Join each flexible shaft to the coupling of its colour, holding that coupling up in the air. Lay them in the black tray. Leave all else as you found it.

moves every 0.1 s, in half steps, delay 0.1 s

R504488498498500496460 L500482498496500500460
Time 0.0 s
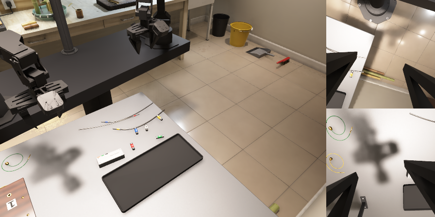C542 R417625373499600501571500570066 L482617467500600502572499570066

R512490501498496496460 L501488488494500502460
R528494504498490494464 L502496472490502505471
R555502514498480494500 L506510445484504507500
R582512524497470492500 L512522419481504511500
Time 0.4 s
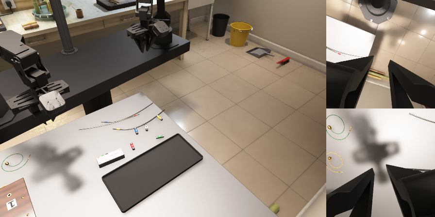C542 R419626374499600501570500572018 L482618466499600500572500569022

R601520541498464494500 L521530400479504514500
R612526552498458494500 L530536388477502516500
R613528564498456494500 L536540383475502516500
R611530570498456494500 L540544383473502516500
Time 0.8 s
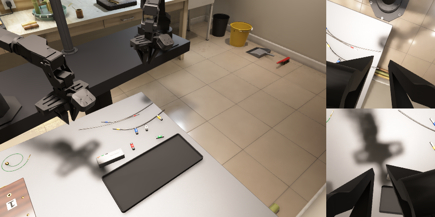C542 R433631380500600501554500584018 L485625451492599492574511566022

R605532573497458492500 L542546387471502514500
R601536573498460494500 L546546392471502514500
R594540573498462494500 L549546398473500512500
R586546574498464494500 L553546404473500510500
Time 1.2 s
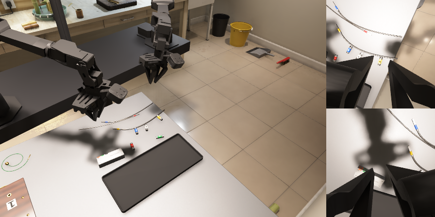C542 R449639392500600500532500595018 L492636434484597480574525563022

R573550571498466494500 L550556420477500510500
R565552564497472492500 L544564441
R545552547498480494500 L531560460488500505500
R526554526498488496500 L518544469490500503500
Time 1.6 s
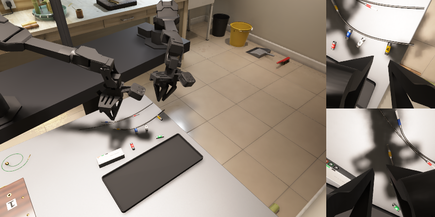C542 R459650403501600500514500599018 L500649423480594472572534560022

R513544509 L506522475
R506530500500498498500 L501504480
R502518498
L501482486492500501500
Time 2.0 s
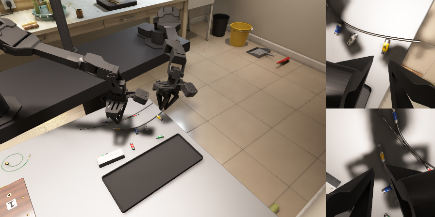C542 R461658406501600500511500599018 L501657421479593471572535560022

hold
hold
L499480490
R502500502 L497482492
R502506506502504496500 L493484492494500498500
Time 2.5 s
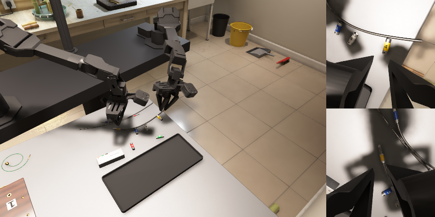C542 R461659406501600500511500599018 L501657420479593470572535560022

R503520508 L488486495494500496500
R503530510504506498500 L483486493492500497500
R503534508 L479502491492500497500
R502532506 L481514489494500496500
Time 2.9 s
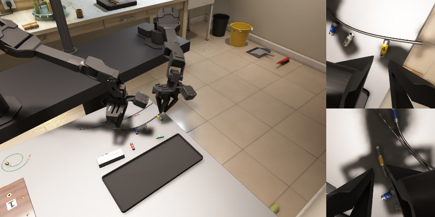C542 R461662406501600501513499599018 L500661421480593470572534560022

R502524504 L485516489
R502514502 L491520491496500498500
L494524494
R504498502 L498512494
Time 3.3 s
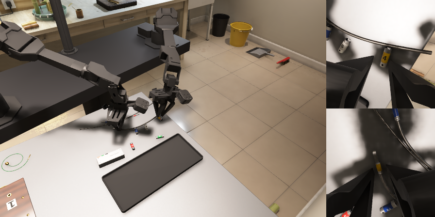C542 R461668407501600501513499599018 L498666420481593469573534559022

L500502494498502500500
hold
hold
R504496502500502498482 L500502496498502498477
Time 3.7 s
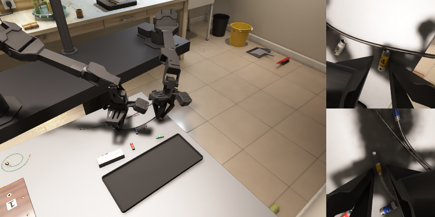C542 R461668407501600501513499599018 L498667420481593469573534560022

hold
hold
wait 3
L497456488492500499500
R504492494500500496500 L497416480488500499500
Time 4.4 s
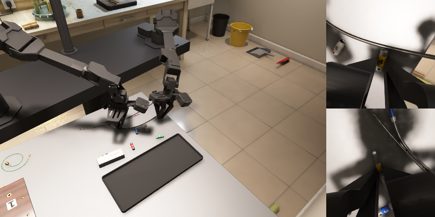C542 R461668408501600502513498599005 L498668420481593469573534559009

R510464497500500494500 L497382480484500499500
R514432499499500490500 L493354482482502503500
R518404503 L479342493481508515500
R525374506 L464342505480516530500
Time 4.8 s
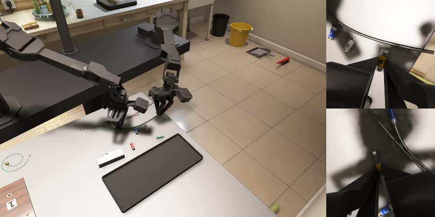C542 R460667408500600502513498599005 L497660419480593468573535559009

R533354514501500486500 L451352514477522542500
R535350520 L445364518474522550500
R538356527501500490500 L445368516468520554500
R536362529500498494500 L447366512464516557500
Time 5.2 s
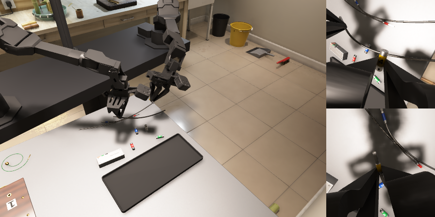C542 R463652409501600502513498599005 L489645422456583465569556546009

R528350530501486490500 L458362507460510555500
R518350531501470486500 L470358498456504555500
R508374531503450480500 L487356481454496553500
R504398534504434474500 L497360462455490549500
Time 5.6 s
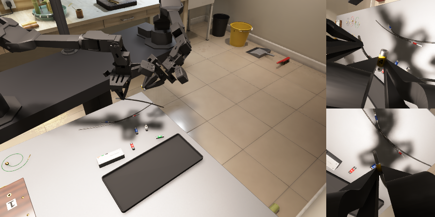C542 R467633414503600503503497600005 L482631424431559457551581529009

R503410536504422468500 L496382446467490538500
R499420538502418466500 L488408439478494524500
R497430540500418466500 L468444442487498513500
R497434540497420464500 L449468460490500507500
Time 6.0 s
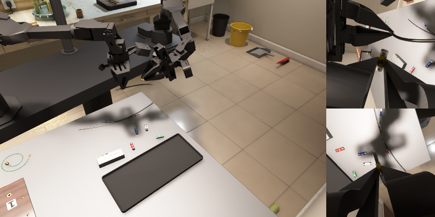C542 R467625419513599508459498591005 L481618416424537446532593519009

R495436540495420464500 L439462486488500503500
R493438539495420462500 L442452508488500501500
R489440537493422460500 L457450517
R487440537491424459500 L475434518
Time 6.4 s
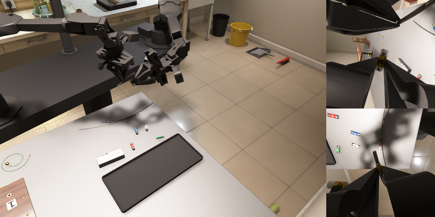C542 R466621425523596515421509561005 L473620414424536446531593518009

R484440535489424457500 L489434511
R485442537487424457500
R484444533483428457500
R486444531483430455500
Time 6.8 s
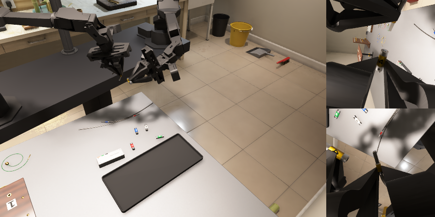C542 R464617430533592521406529519005 L471619415424536446531593518009

R486446527481434455500
R488450523481438457500
R495458510481446459500
R504466500483456463500
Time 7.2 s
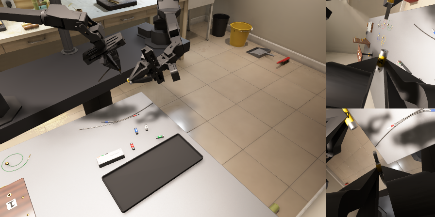C542 R463614434542587525415548478005 L471619415424536446531593518009

R519480487488472473500
R530492478495488484500
R530496476
R529500482
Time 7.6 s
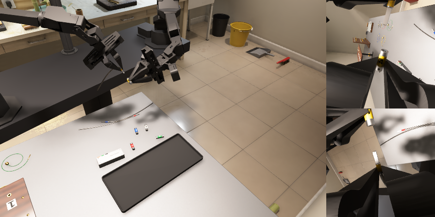C542 R465615432547584527426554460005 L471619415424536446531593518009

hold
hold
hold
hold
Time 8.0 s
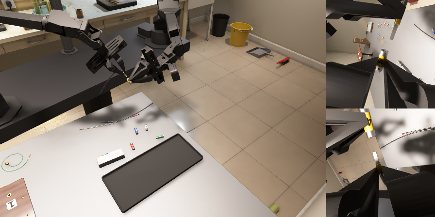C542 R467617430547584527426554461005 L471619415424535446531593518009

hold
hold
hold
hold
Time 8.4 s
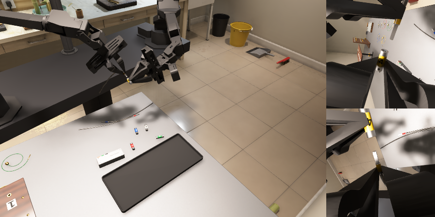C542 R467617430547584527426554461005 L471619415424535446531593518009

R507478491
R507478485500498496500
R509476481500496496500
R509478481
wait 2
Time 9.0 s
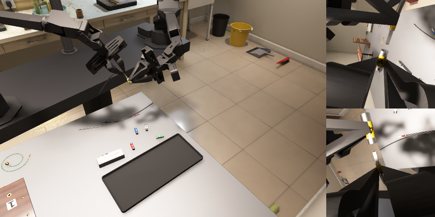C542 R467616428546584527426554459005 L471619415424535446531593518009

R506480500
hold
hold
hold
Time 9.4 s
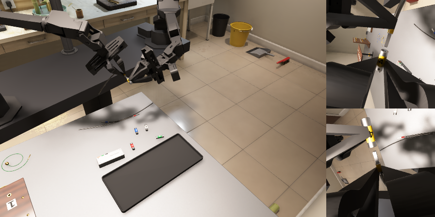C542 R467616427546584527426554459005 L471619415424535446531593518009

R506480500502500496500
hold
hold
hold
R508480495
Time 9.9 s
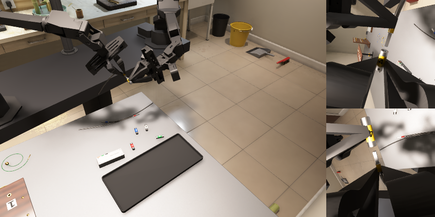C542 R467616428546584528426554459005 L471619415424535446531593518009

R510480493
R510480493502502496500
R510480493
R508480493
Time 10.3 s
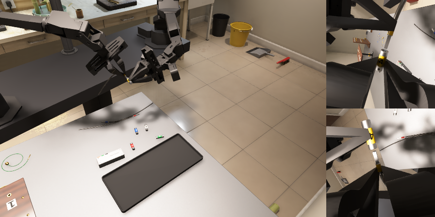C542 R467616427546584528426554459005 L471619415424535446531593518009

R508480493502504496500
R510480493
R512480493
hold
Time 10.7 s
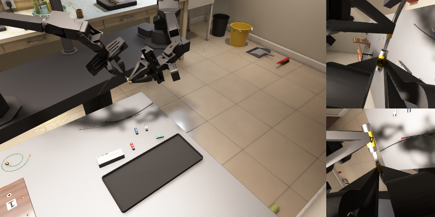C542 R468616426546584528426554460005 L471619415424535446531593518009

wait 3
R508480493 L492442505488502501500
R507478489 L486444505
R509478483 L481444509490504501500
R510478477500504494500 L473444512
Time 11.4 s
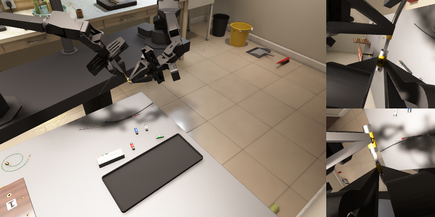C542 R468616426546584528426553460005 L471619415424535446531594517009

R512478469499506492500 L465444515490506501500
R513478461499508492500 L457444517490508501500
R515478453499510492500 L449446520490510501500
R514478445497510492500 L441446520490512501500
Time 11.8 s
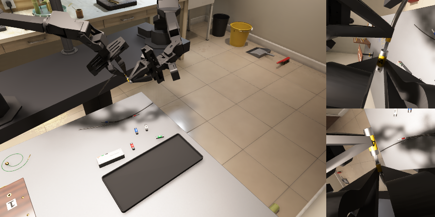C542 R468616426546584528426554460005 L471619416424535446531594518009

R515476435497512492500 L431446523490516501500
R515476425497514490500 L422446526492518501500
R515476425
R513476431
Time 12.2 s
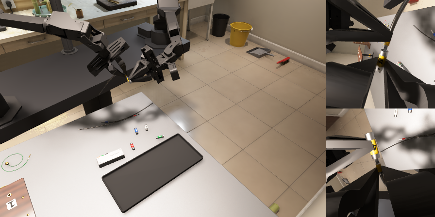C542 R468616425546584528426554460005 L470619416423535447531594517009

R512476445497510492500 L441444516490512501500
R509476461497508492500 L459444511490508499500
R509478479498504494500 L476444506488502499500
R506478494498500496500 L494444500488498499500
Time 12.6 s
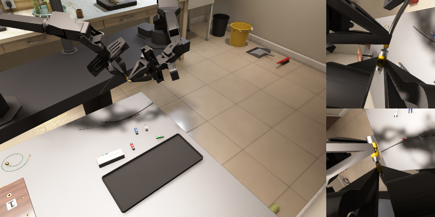C542 R469616425546584528426554461005 L470619416423535447530594518009

R504478502500498496500 L502444498
R505480508 L506446498490498501500
R505480508
hold
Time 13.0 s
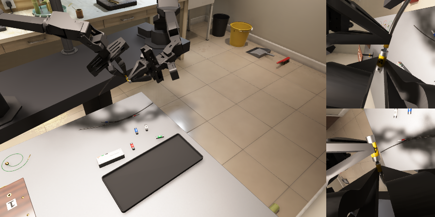C542 R468616425546584528426554460005 L470619416424535446531594518009

R506480504 L502446500
R506478500 L500446502
R506478500500500494500 L498446502490500501500
hold
hold
L498444502488500499515
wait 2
